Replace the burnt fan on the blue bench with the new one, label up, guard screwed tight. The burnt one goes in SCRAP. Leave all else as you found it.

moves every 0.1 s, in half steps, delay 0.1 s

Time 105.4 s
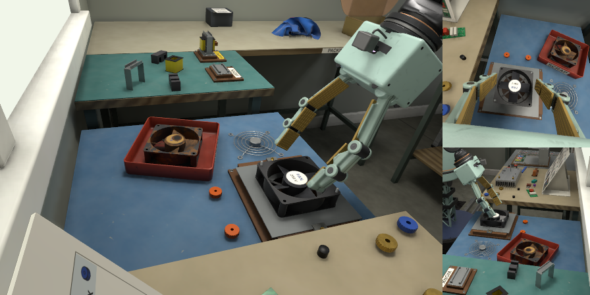C535 R540576356449585485471500596106e615395342

R473474586502506499460
R467484606503508503460
R464494616504508505473
R463504615504506505500
R465518611504508502500
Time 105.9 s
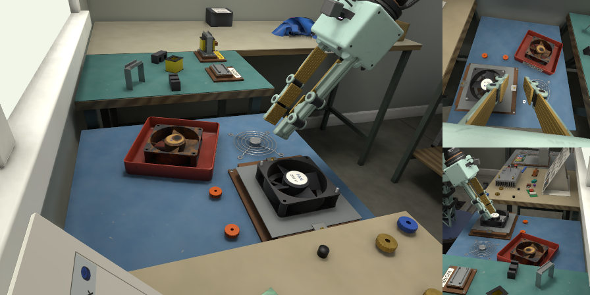C535 R533571382449585489476499597046e620396349

R465534605
R472556581503506497500
R482572557500506494500
R488564526502504496500
R494546508503502497500
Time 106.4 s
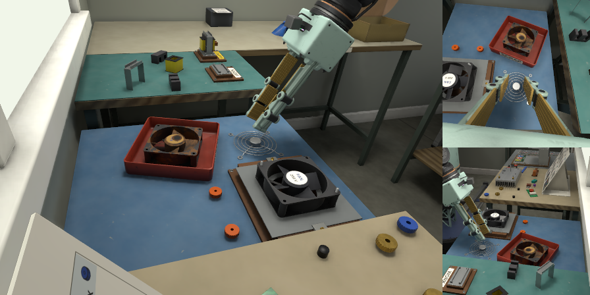C535 R527585404453588489479501598046e617418361

R496522498
hold
hold
R500498500
R500504500
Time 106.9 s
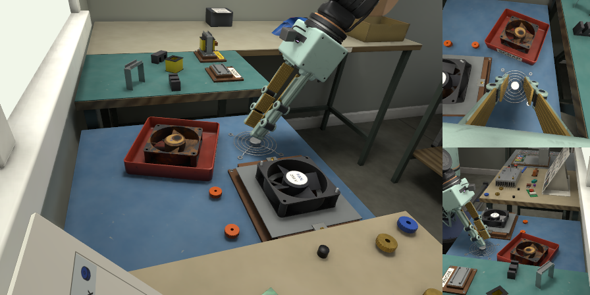C535 R526588404453588491480500598046e616420361

R500514500
R499526498
R499530498
R500526500
R500516500500502500500
